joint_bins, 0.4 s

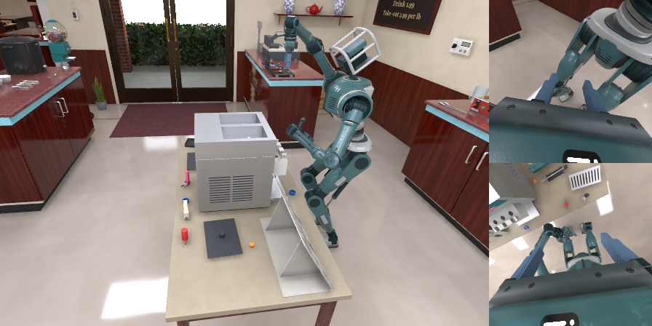R joints 142 -4 -106 43 141 -115 52, 416 14 611, 0 0 -100, 0 -100 0, 110. L joints 19 29 -39 115 97 -99 -77, 227 39 155, -63 -59 -51, -66 75 -6, 50. Torso joints 362. Base. Camera 597 1692 944, 2 -85 -52, -100 -5 3

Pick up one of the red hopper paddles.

128 128 128 128 128 128 128 255 155 87 91 109 87 129 68 116 128 128 128 128
